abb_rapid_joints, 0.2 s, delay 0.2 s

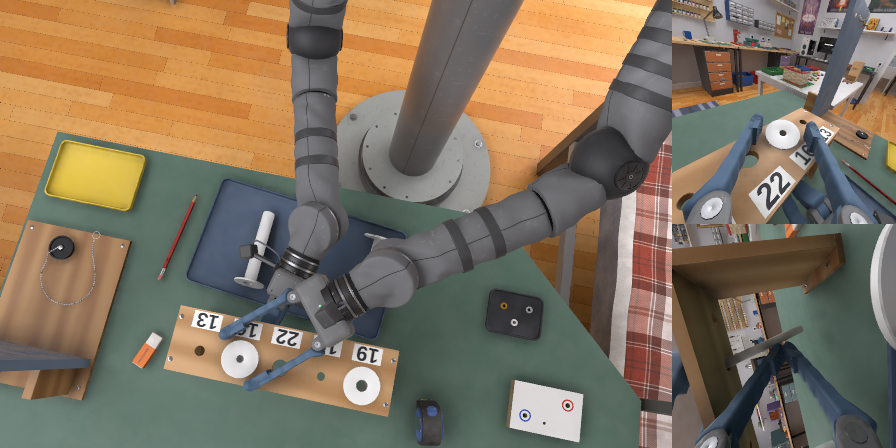R joints 7 6 -12 86 -44 -37 -16, 672 -278 73, 93 -28 -24, -23 7 -97, 0. L joints 52 -5 -76 57 -11 -9 -114, 667 -279 179, 60 -77 -20, -79 -61 0, 66. Camera 647 -154 979, -24 -3 -97, -16 99 1
T_ROB_R: MoveAbsJ [6.8,5.6,-12.2,85.7,-44.3,-37.4,-16.0], vmax, fine, tool0;
T_ROB_R: g_MoveTo 0.0;
T_ROB_L: MoveAbsJ [51.8,-4.5,-76.0,56.6,-11.4,-9.1,-113.7], vmax, fine, tool0;
T_ROB_L: g_MoveTo 65.5;

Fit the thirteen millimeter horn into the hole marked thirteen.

T_ROB_R: g_MoveTo 0.5;
T_ROB_L: MoveAbsJ [51.8,-4.5,-76.1,56.6,-11.3,-9.1,-113.6], vmax, fine, tool0;
T_ROB_L: g_MoveTo 40.8;
